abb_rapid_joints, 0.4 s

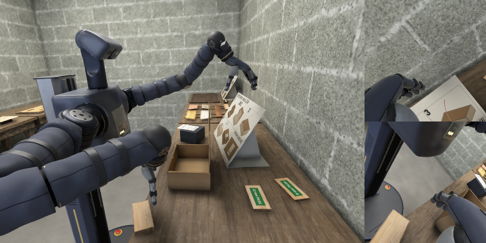R joints 61 88 -57 135 126 -76 -66, 276 -248 109, 0 1 -100, -34 94 1, 96, tips 15 -31 112, 21 124 112, 4 124 113, -13 125 110, -29 120 89. L joints 102 22 -61 78 63 -102 47, 623 106 345, 0 0 -100, -100 0 0, 96, tips 15 12 123, 21 -106 124, 4 -106 125, -13 -107 122, -28 -104 102. Torso joints 610. Base. Camera 410 -744 475, -5 95 -31, 100 4 -4
T_ROB_R: MoveAbsJ [60.5,88.3,-57.4,135.1,125.9,-76.2,-66.5], vmax, fine, tool0;
T_ROB_R: g_MoveTo 96.0;
T_ROB_R: Set_thumb [15.5,-30.6,112.4];
T_ROB_R: Set_index [21.0,124.1,112.5];
T_ROB_R: Set_middle [4.0,124.3,113.2];
T_ROB_R: Set_ring [-12.8,124.7,109.6];
T_ROB_R: Set_little [-29.1,120.3,89.0];
T_ROB_L: MoveAbsJ [101.8,22.0,-61.4,77.8,62.8,-101.8,47.1], vmax, fine, tool0;
T_ROB_L: g_MoveTo 96.0;
T_ROB_L: Set_thumb [15.1,12.0,123.1];
T_ROB_L: Set_index [21.1,-105.6,124.2];
T_ROB_L: Set_middle [4.0,-106.2,125.3];
T_ROB_L: Set_ring [-12.5,-106.9,121.5];
T_ROB_L: Set_little [-28.1,-104.4,102.2];
Set_torso [610.3];
Set_base [0.0,0.0,0.0];

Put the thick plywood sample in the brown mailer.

T_ROB_R: MoveAbsJ [58.5,89.6,-58.9,135.9,124.3,-74.0,-68.5], vmax, fine, tool0;
T_ROB_R: Set_thumb [15.5,-30.8,112.2];
T_ROB_R: Set_middle [4.1,123.9,113.7];
T_ROB_R: Set_ring [-12.7,124.7,109.6];
T_ROB_R: Set_little [-29.3,120.1,89.2];
